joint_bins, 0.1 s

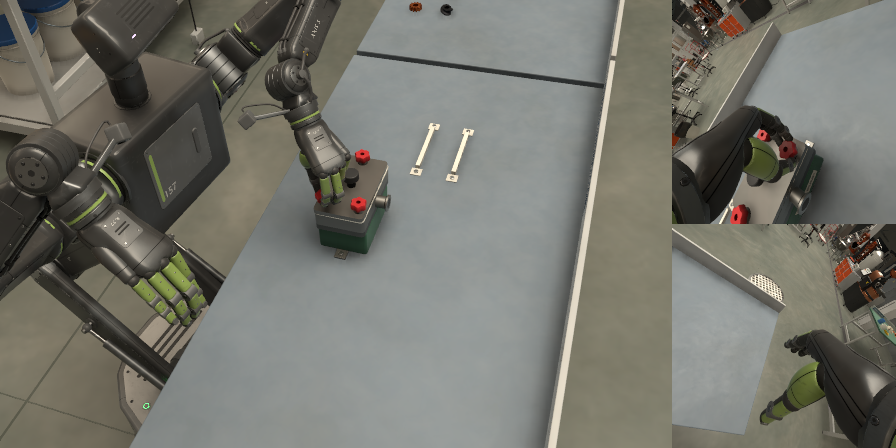R joints 138 69 -83 102 -83 106 -146, 377 -356 356, 0 0 -100, 100 0 0, 96, tips 15 -12 123, 21 106 124, 4 106 125, -13 107 122, -28 104 102. L joints 139 41 -118 138 83 -55 72, 355 82 139, 0 2 -100, -89 45 1, 22, tips 14 -28 124, 24 -64 125, 7 -65 125, -10 -43 56, -22 -42 51. Torso joints 283. Base. Camera 915 -759 1092, -38 59 -72, 88 48 -7

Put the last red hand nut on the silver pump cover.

128 128 128 128 128 128 128 255 128 128 128 128 128 128 128 128 128 128 128 128 128 128 128 122 135 131 121 147 137 80 18 129 128 127 128 128 128 128 128 128 128 128 128 128 128 128 128 128 128 128
